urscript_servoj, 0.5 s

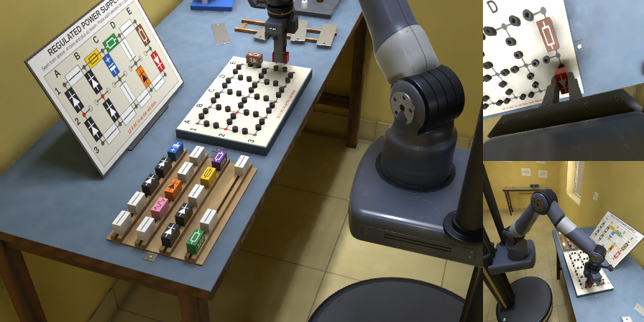R joints 41 51 68 0 61 -39, 471 -354 57, 0 0 -100, -2 -100 0, 19. Torso joints 520. Base. Camera 6 1090 909, 30 -72 -62, -94 -35 -4
servoj([0.7094, 0.8860, 1.1941, -0.0068, 1.0608, -0.6893])
rq_move(212)
set_torso([0.520])
set_base([0.000, 0.000, 0.0000])

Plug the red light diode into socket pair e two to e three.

servoj([0.7083, 0.9381, 1.2012, -0.0069, 1.0028, -0.6880])
rq_move(233)
